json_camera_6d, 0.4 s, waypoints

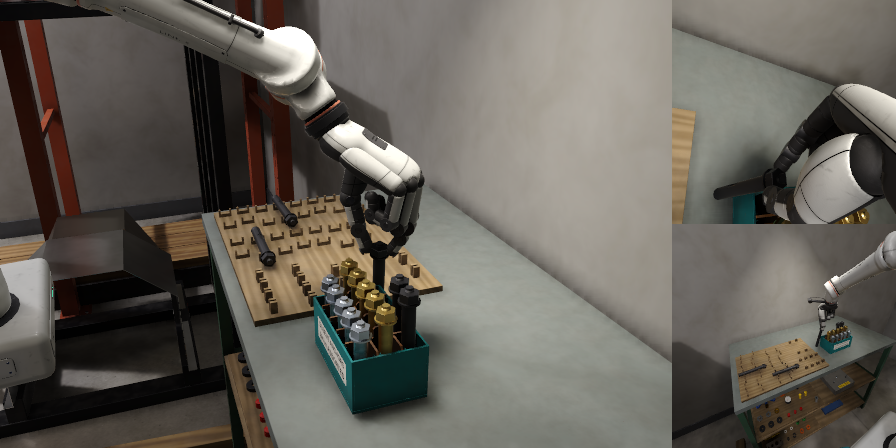R 68 29 931, -2 92 39, 98 10 -18, 7, tips 22 45 176, 23 85 178, 9 62 97, -14 57 87, -30 57 78. Base. Camera 553, -3 -92 -40
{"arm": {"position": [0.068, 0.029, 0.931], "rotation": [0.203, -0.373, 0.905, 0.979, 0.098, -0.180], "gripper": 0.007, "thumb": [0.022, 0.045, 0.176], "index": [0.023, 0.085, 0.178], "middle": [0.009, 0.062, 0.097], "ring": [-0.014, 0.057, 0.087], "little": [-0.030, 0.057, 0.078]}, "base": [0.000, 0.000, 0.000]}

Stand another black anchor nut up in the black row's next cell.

{"arm": {"position": [0.067, 0.026, 0.936], "rotation": [0.196, -0.344, 0.918, 0.980, 0.093, -0.174], "gripper": 0.000, "thumb": [0.022, 0.058, 0.173], "index": [0.024, 0.072, 0.174], "middle": [0.009, 0.062, 0.091], "ring": [-0.015, 0.059, 0.080], "little": [-0.030, 0.059, 0.073]}, "base": [0.000, 0.000, 0.000]}
